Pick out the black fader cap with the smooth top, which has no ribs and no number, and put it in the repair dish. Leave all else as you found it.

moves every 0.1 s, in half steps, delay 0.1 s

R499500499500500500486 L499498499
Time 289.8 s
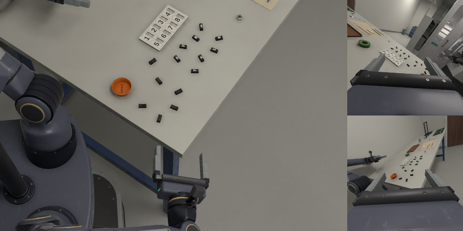C564 R504842391499513599595531497110e446785314 L443847518598509480485461409110e349809469

R494502514496502499500
R489506540489506497472
R480512571480510497500
R473518589475512497460
R468520599473514498474
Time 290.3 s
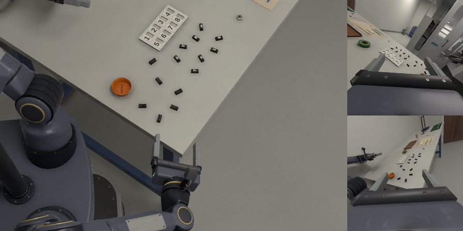C564 R501845404505526596595528487081e443783317 L443847518598509480485461409110e349808469

R467522600473516498474
R466524602475518497500
R466524599476518496486
R467526597479518496500
R467528597482518496500
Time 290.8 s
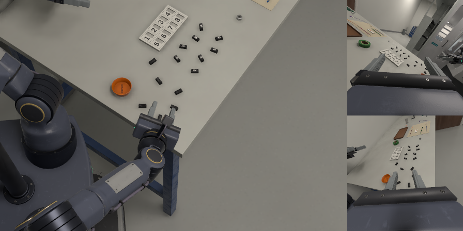C564 R492851431520546586592521467041e443781327 L443847518598509480485461409110e349808469

R474522573486514497500
R487508532e513504521
Re514506497 L500498497
R497506511499504499486e530512499
R484518552492510497500e558524527
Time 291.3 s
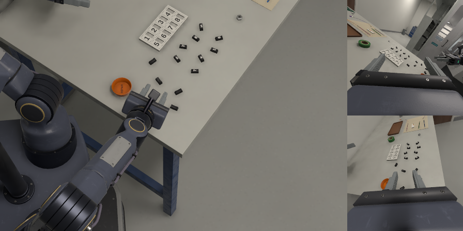C564 R489854442527551581590517460041e448783333 L443847518598509480485461409110e349808469

R474530585489516494500
R473532597492520491500
R474534596493520490500
R477542593493520490500
R483546588493518490500
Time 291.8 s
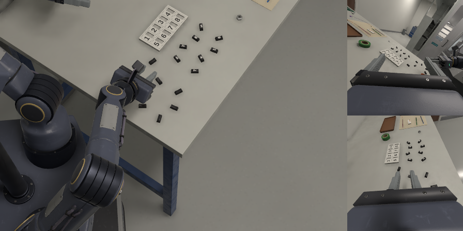C564 R482864466543556570583507444027e460791358 L443847519598509480485461409110e349808469

R491546574494516489500
R500542557496512490500
R505536540500506492500
R508526523
R506514509
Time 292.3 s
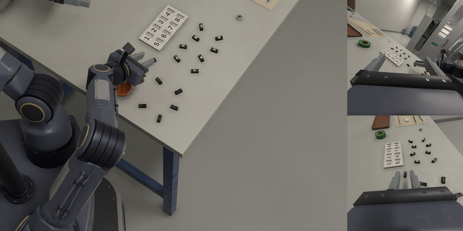C564 R482874480553555565578499437027e459799376 L443847519598509480485461409110e349808469

hold
R499498499
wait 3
R500498497
R499498496
hold
hold
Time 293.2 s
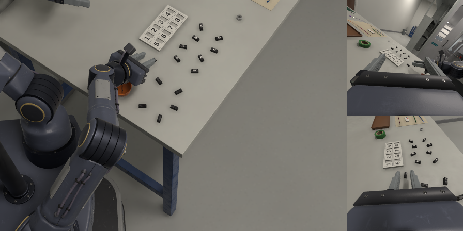C564 R482875481553555565578499437027e460800378 L443847518598509480485461409110e349808469

hold
R507514507500502500500
R514530517
R514536520
R511530514503500500500
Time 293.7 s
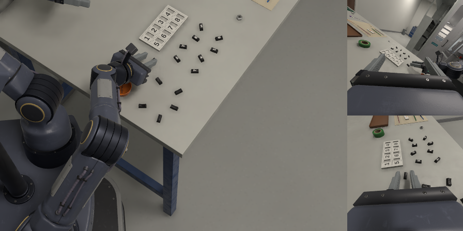C564 R485881484553555564577499436027e461804382 L443847519598509480485461409110e349808469

R508520509
R507514504
hold
hold
R499498499
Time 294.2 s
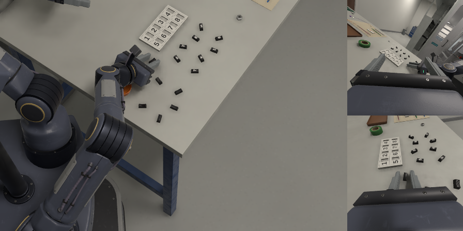C564 R486884485553554565577500436027e462807384 L443847518598509480485461409110e349808469

R499498499500500500473
hold
hold
hold
hold
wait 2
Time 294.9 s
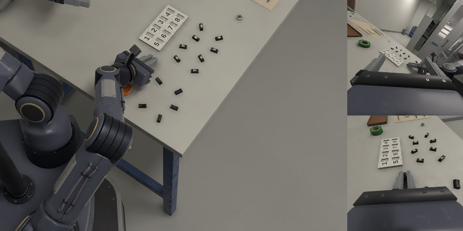C564 R486884485553554565577500436009e462807384 L443847518598509480485461409110e349808469

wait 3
R499484499
R497464497
R489446489497498500500
R479440476496494501500
R461448455494490503500
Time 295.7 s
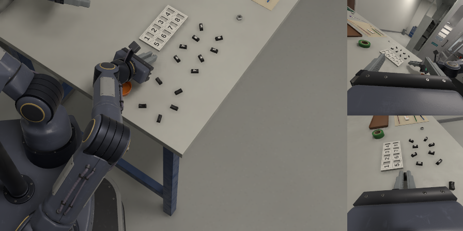C564 R485876484553555565578499437009e460801378 L443847519598509480485461409110e349808469

R445468436493486504500
R435488429491486506500
R434502428491486506500
R441512435493486504500
R448518442493488504500
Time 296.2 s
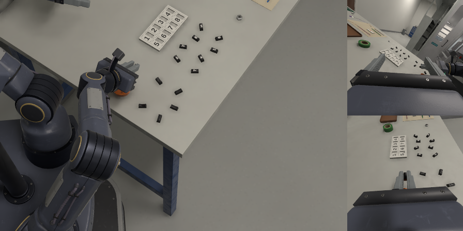C564 R471870469543561567584499446009e457792366 L443847518598509480485461409110e349808469

R462524456494490506500
R475522469497494503500
R486514483499496501500
hold
hold
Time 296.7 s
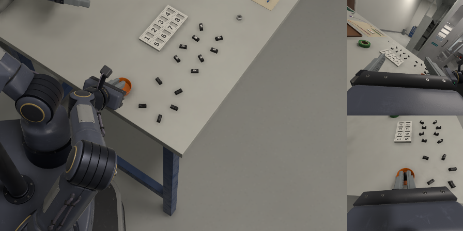C564 R462875459537564568588499453009e456789360 L443847518598509480485461409110e349808469

hold
R501514504
R503528508
R503532508
R503524506
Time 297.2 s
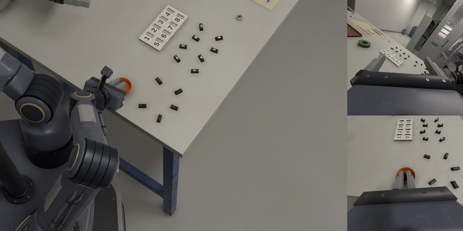C564 R462879461536564567588499453009e458792364 L443847518598509480485461409110e349808469

R503516503
R501512501
hold
hold
hold
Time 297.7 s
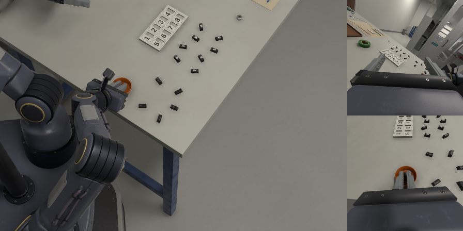C564 R463883462536564567588500453009e459794366 L443847518598509480485461409110e349808469

R500500497500500500510
R500500497500500500507
hold
hold
R499490499
R497472497
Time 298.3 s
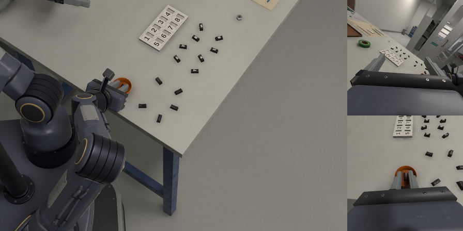C564 R463883461536564567588499453016e459793365 L443847518598509480485461409110e349808469

R493450487
R489430474
R482420462500500500534
R475422455
R476434453
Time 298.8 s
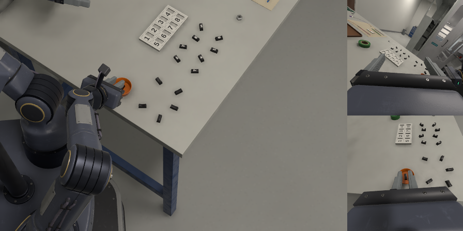C564 R460869457536564568588500453016e452786355 L443847518598509480485461409110e349808469

R479450459
R487470470
R493486484
hold
hold
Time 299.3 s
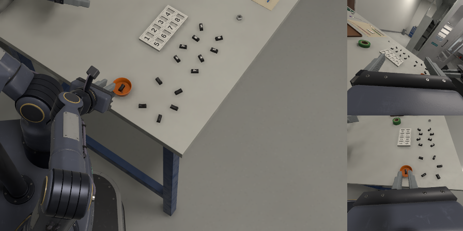C564 R456858448536564567588499453016e445782341 L443847518598509480485461409110e349809469

hold
hold
hold
hold
hold
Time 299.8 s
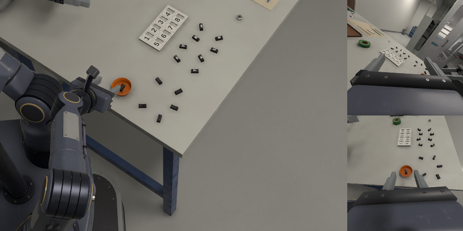C564 R456858448536564567588499453050e445782341 L443847518598509480485461409110e349808469

hold
hold
hold
hold
hold
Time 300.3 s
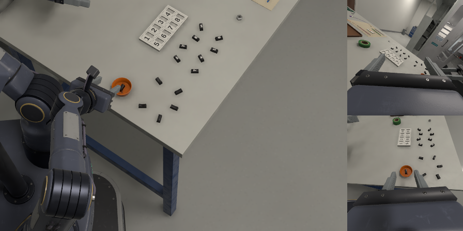C564 R456858448536564567588499453050e445782341 L443847518598509480485461409110e349808469

hold
hold
hold
hold
hold
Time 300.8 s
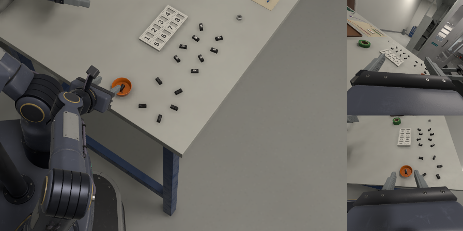C564 R456858448536564567588499453050e445782341 L443847518598509480485461409110e349808469

done
